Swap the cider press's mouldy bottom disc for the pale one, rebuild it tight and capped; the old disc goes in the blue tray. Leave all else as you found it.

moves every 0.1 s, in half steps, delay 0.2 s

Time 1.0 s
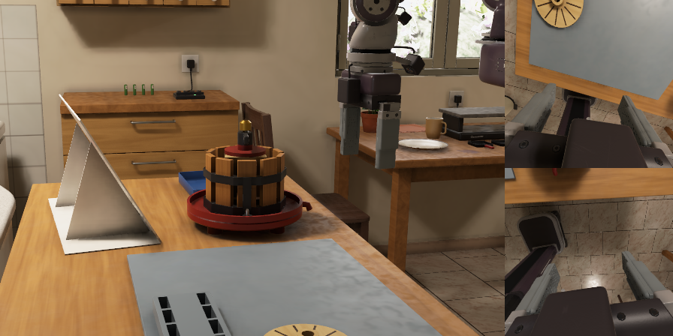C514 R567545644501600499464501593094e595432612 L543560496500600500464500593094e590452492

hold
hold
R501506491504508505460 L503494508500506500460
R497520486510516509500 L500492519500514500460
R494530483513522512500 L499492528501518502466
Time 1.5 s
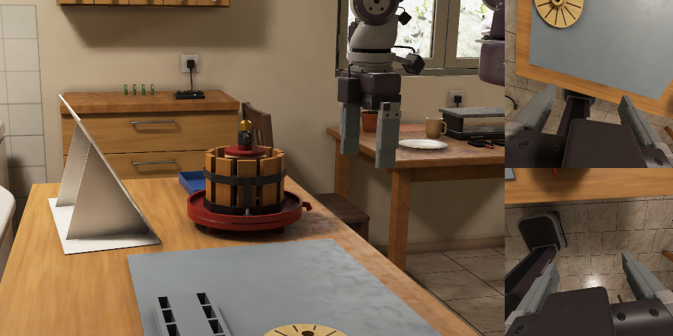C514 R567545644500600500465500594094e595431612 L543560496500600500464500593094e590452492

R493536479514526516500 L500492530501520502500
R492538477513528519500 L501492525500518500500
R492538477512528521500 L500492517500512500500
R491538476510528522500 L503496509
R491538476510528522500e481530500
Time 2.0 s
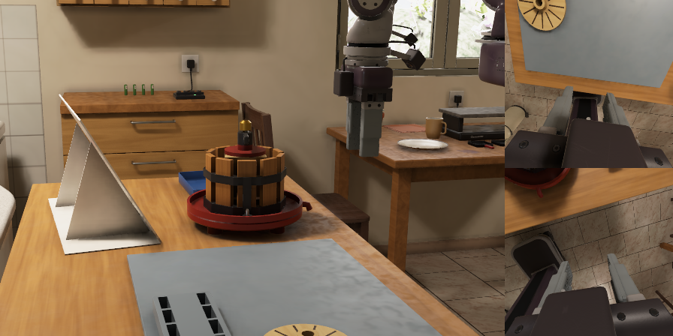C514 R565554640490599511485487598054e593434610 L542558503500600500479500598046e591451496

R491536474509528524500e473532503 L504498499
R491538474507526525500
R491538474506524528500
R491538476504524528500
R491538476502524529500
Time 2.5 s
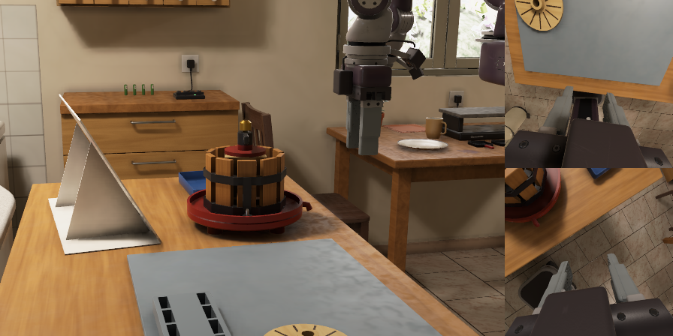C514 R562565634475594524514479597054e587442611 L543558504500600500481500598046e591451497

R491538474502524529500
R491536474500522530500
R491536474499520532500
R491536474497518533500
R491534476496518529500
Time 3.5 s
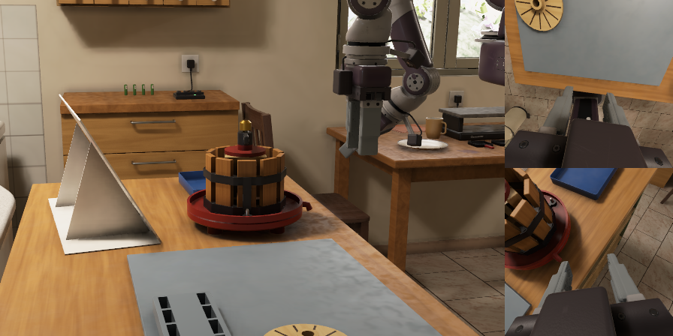C514 R556584622444573538556499583054e574474610 L542558504500600500481500598046e591451497

hold
hold
hold
R504496499 L504496499
L506496498
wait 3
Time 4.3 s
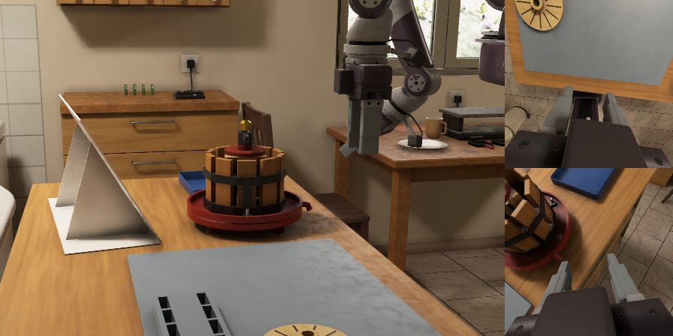C514 R556584622444573538556500583054e574474610 L543558504500600500481500598046e591450497

B500498500
B501492498
B502484497
R501500504 B504476495
B505468493
B506461492
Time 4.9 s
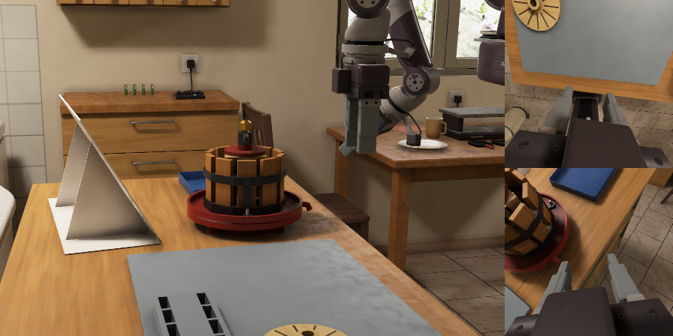C514 R556583624444573539557500582054e573475613 L542558507500600501481499598046e589450500

B506455491
B507449489
B508444488
B508441488
B508439488
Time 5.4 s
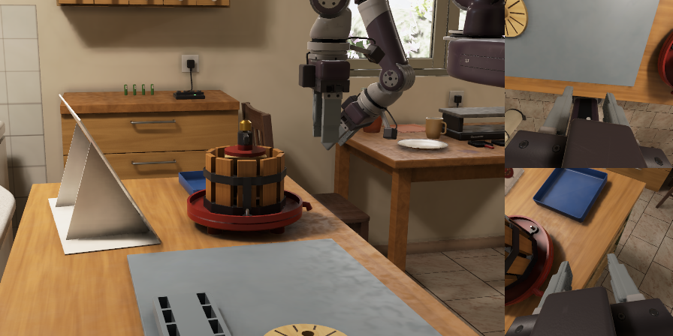C514 R548584644445573540559500581054e565475635 L531558527500600500484500599046e577451522

B509438487
B509438487
B509439487
B508442488
B508445489
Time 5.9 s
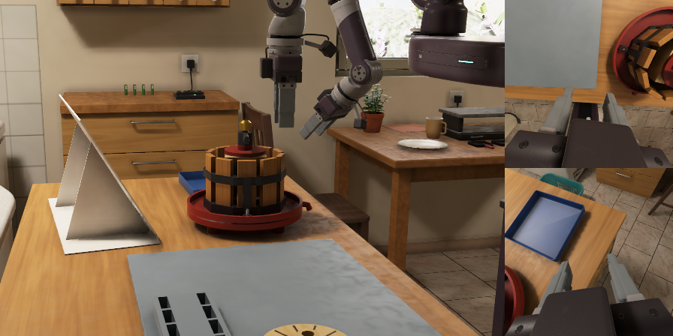C514 R538584679447573543563500578054e554475669 L515558563500600500488500599046e561450555

B507450490
B506456491
B505462492
B505469493
B504477495
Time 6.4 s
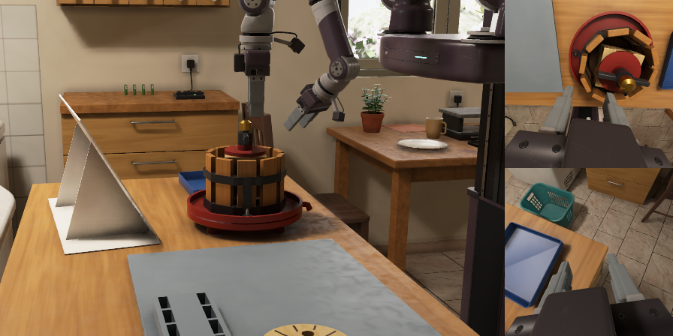C514 R529584713449573545566500575054e546474698 L501558598500600500493500600046e548450584

B502485497
hold
hold
L504498494
hold
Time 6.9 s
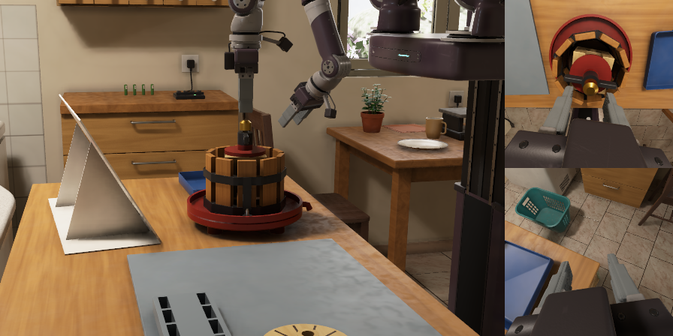C514 R526584724450573546567500574054e543474709 L496558610500600500495500600046e543450595

hold
hold
hold
hold
hold
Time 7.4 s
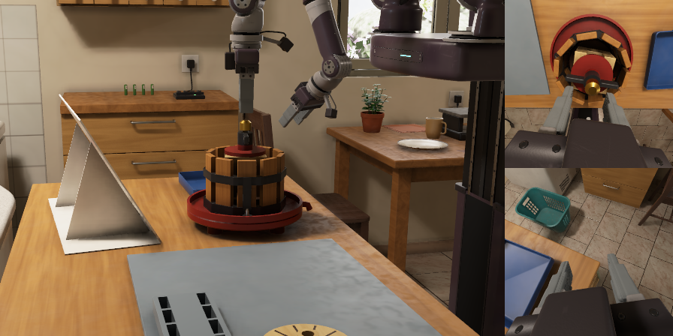C514 R527584724450573546567500574054e543475709 L496558609500600500495500600046e543451595

hold
L501520504
L501540508
L502544506
L503536501
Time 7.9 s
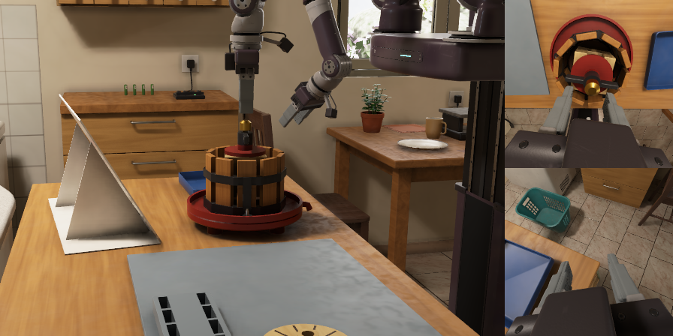C514 R527584724450573546567500574054e543474709 L497560609500600500495500600046e542452596

L504520499
L503504497
hold
hold
L502498499500500500460
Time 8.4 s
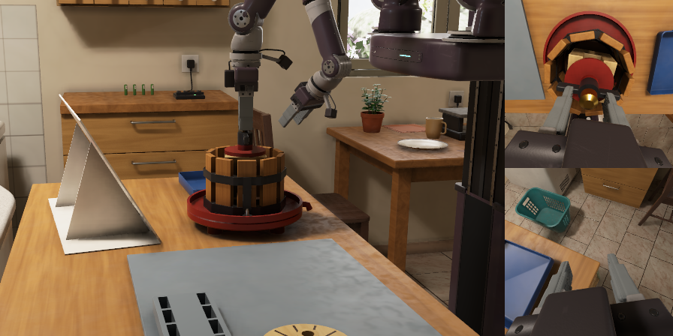C514 R527584724450573546567500574054e543474709 L496568610500600500495500600046e540457597

L502500499500500500460
L502500499500500500471
L503500497
L503496497
L504476499
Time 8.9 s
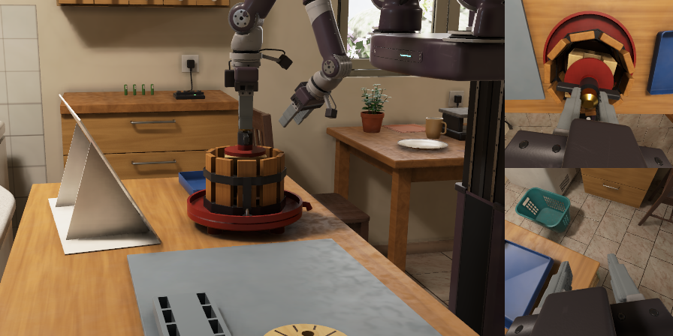C514 R527584724450573546567500574054e543475709 L496567611500600500495500600025e540457597

L504456501500496500500
L509462514500490500500
L513482529500482500500
L514496544500474500500
L516504552500468500500
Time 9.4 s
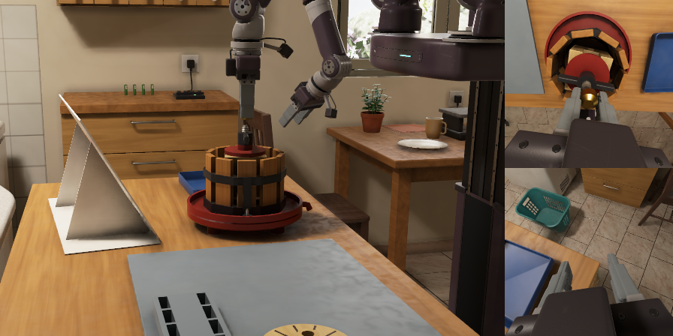C514 R527584724450573546567500574054e543474709 L497561613500600500489500599025e542453597

L518510555500464500500
L518512555502464499500
L518514551503466501500
L519518548501466502500
L516522545501464502500
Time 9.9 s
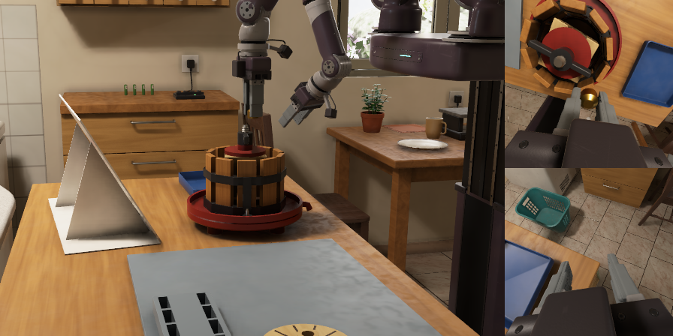C514 R527584724450573546567500574054e543474709 L501563626501600499462501592025e544455606

L516526543502464499500
L516528543502466499500
L515530541501466502500
L515530541501464502500
L515530541503464501500
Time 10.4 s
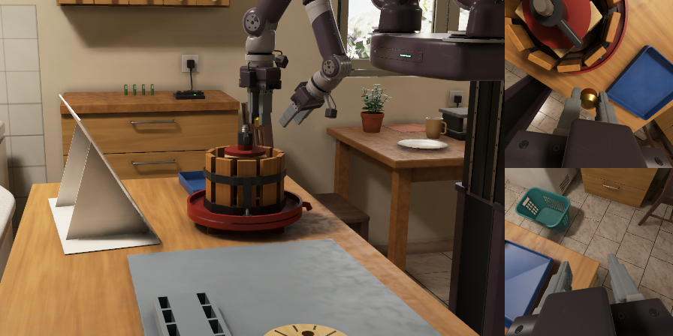C514 R527584724450573546567500574054e543474709 L505571640501600500431501573025e545462614

L514534540503468501500
L513540536501470502500
L509558524500478500500
L507578513500488500500
L503594503503496501500
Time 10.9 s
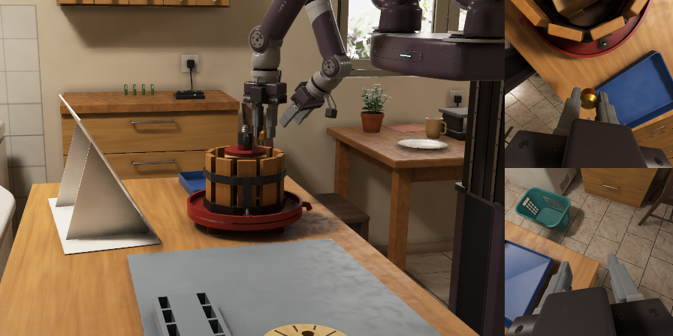C514 R527584724450573546567500574054e543474709 L508582651500600499412500548025e546472621

L502600499
L501602497
L501596497
L503580497
L503560497
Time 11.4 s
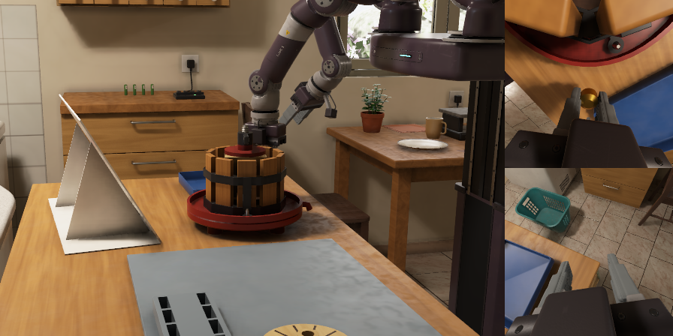C514 R527584724450573546567500574054e543474709 L508608652501600500411501545025e545496624

L502540499
L501526497501500502500
L501512497
hold
hold
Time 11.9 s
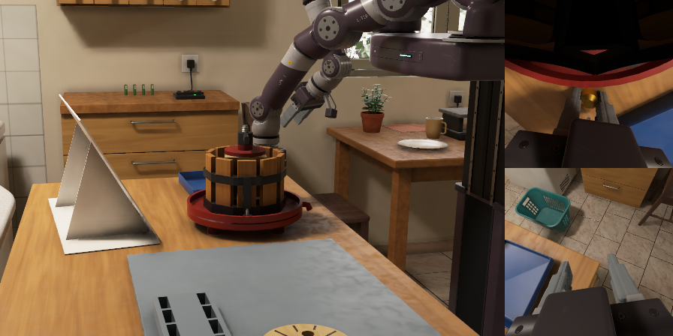C514 R527584724450573546567500574054e543474709 L509621652500600500411500545025e547514622

L502498499
hold
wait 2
L503498497500500500521
hold
hold
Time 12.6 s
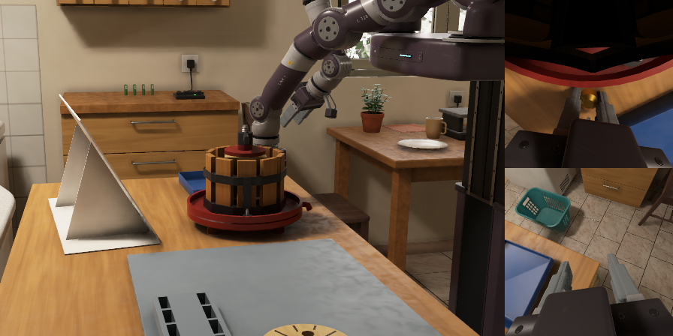C514 R527584724450573546567500574054e543474709 L509621652500600500411500545025e547514622

hold
hold
L502482499
L502458499
L501432491500502500500
L501414480500504500500
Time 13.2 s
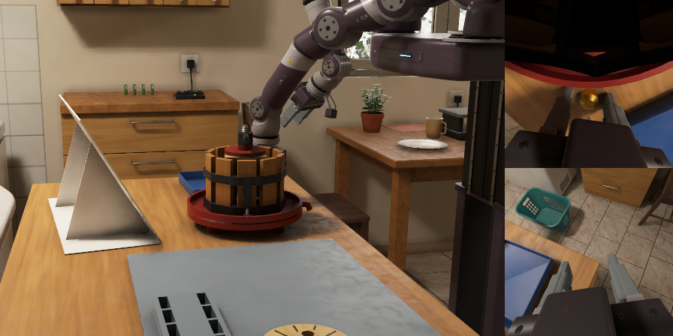C514 R527584724450573546567500574054e543475709 L509620652500600500411500545046e547512622

L500404470500504500500
L500404464499504498460
L499404462499506498460
L498404460499506498460
L501410455497504499483
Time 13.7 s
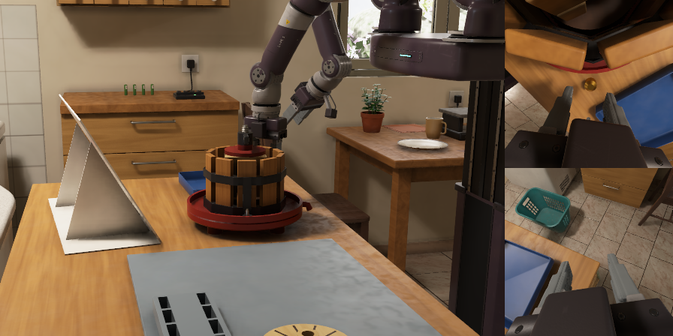C514 R527584724450573546567500574054e543475709 L508598646500600501412499548046e544486621

L498416448
L498426435499498498500
L498438422499496498500
L497448420497494499500
L496458425497492499500
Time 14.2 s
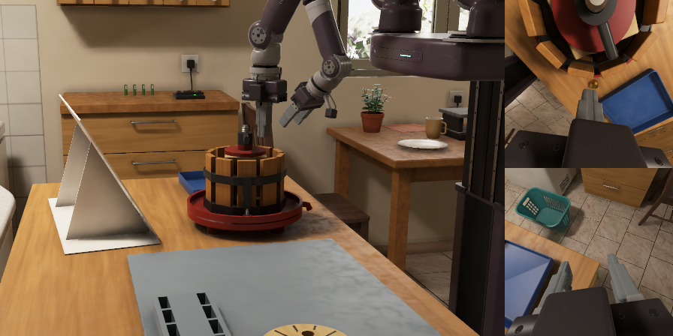C514 R527584724450573546567500574054e543475709 L507575633499600501413499550000e545463612

L499482443
L500508464499496498500
L500526481
L500534494
L494526506498502501500
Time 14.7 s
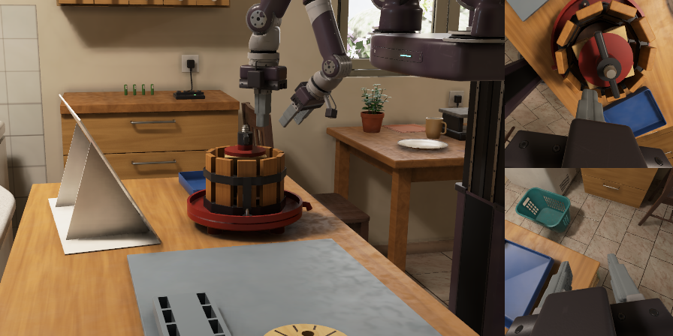C514 R527584724450573546567500574054e543475709 L506568617500600500411500545000e544455601

L483510519501506502500
L478500521501508502500
L476498515500508500500
L469498509500508500500
L461498503501508502500
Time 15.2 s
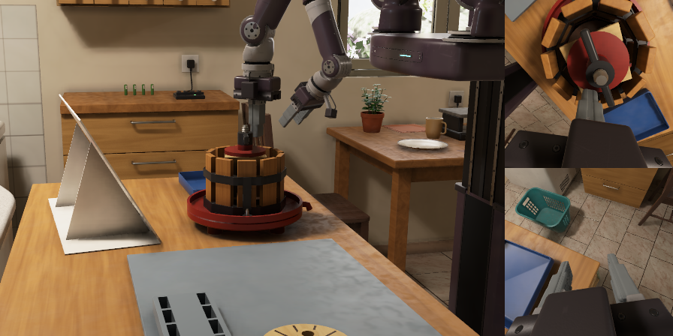C514 R527584724450573546567500574054e543474709 L502574620500600500412500548000e541461603

L440496494501508504500
L429496479501508504500
L441498455501508502500
L464498434501508502500
L496496425501508502500
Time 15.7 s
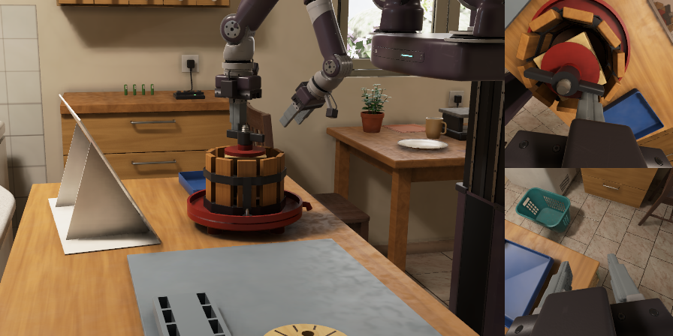C514 R527584724450573546567500574054e543475709 L490573619501600500416501554000e537469602

L524494425501508502500
L546494439500508500500
L564496458500508500500
L573496484498508501500
L575496509497508499500
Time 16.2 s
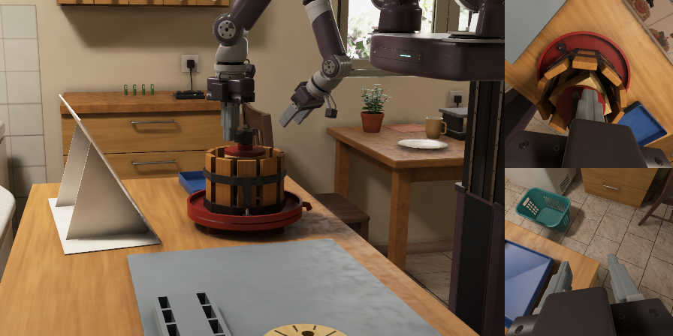C514 R527584724450573546567500574054e543475709 L490573602500600501421500561000e536464591

L566496536499508498500
L550496556499508498500
L524496568500508500500
L500496572502508499500
L472496563502508499500
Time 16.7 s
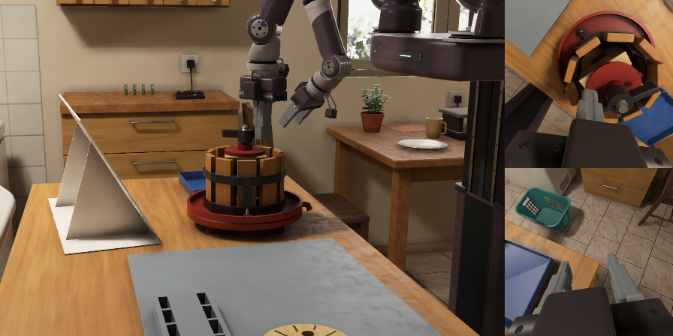C514 R527584724450573546567500574054e543475709 L506572606500600500425500566000e542456596

L448496551500508500500
L433496526500508500500
L428496500503508501500
L433496473503508501500
L446498451501508502500
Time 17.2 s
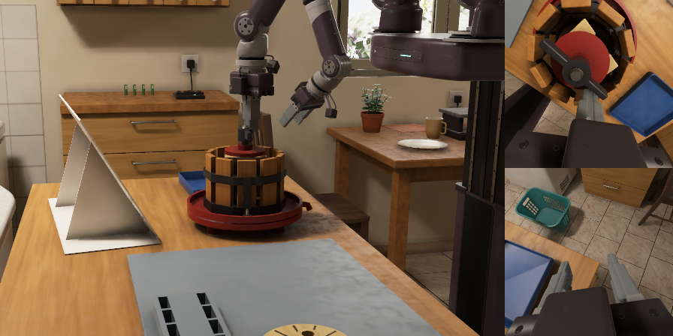C514 R527584724450573546567500574054e543474709 L498572621501600499431501572000e541463604

L468498435501508502500
L493496426501508502500
L521494429501508502500
L545496437501506502500
L564496458498508501500
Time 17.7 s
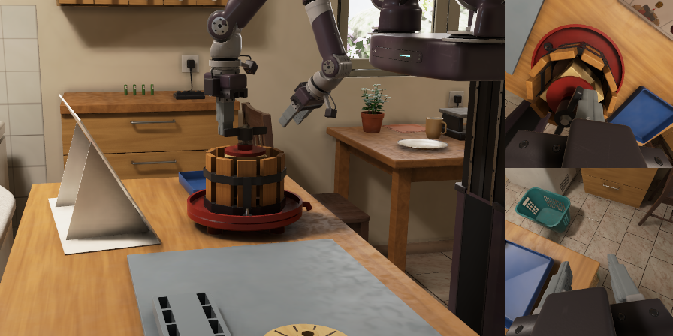C514 R527584724450573546567500574054e543474709 L486571609501600500436500577000e536468595

L574496482498508501500
L557496494
L527496499499502498500
hold
hold
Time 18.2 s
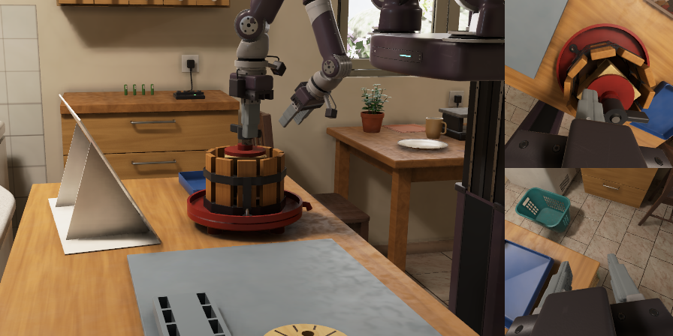C514 R527584724450573546567500574054e543475710 L500571599499600500441499581000e540457590

hold
hold
L528498520500504500500
L549496542500506500500
L541496562500508500500
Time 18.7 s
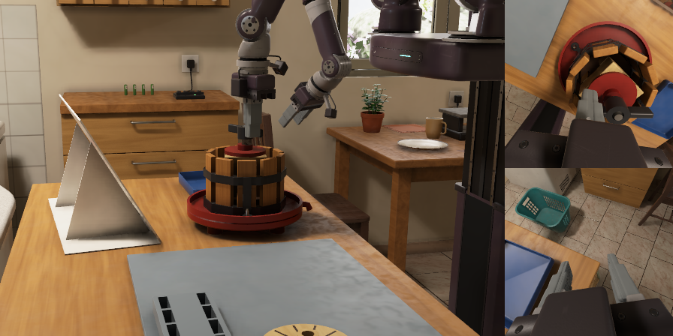C514 R527584724450573546567500574054e543475709 L500571599500600500441500581000e540457591

L519496572500508500500
L491498569502508499500
L464496560502508499500
L443496542502508499500
L433496520501508502500
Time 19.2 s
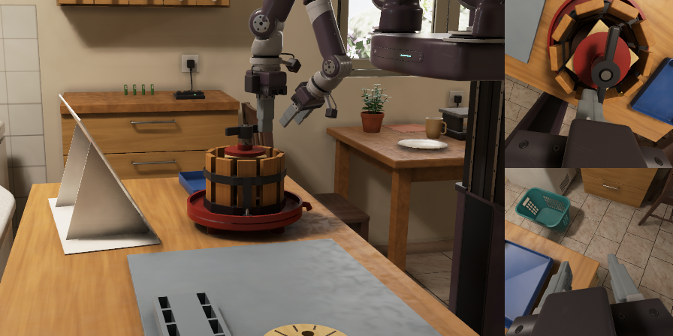C514 R527584724450573546567500574054e543475709 L507570614500600499446501584000e544456601

L431496491501508502500
L435496468501508502500
L451496447501508502500
L473498431501508502500
L501496425501508502500
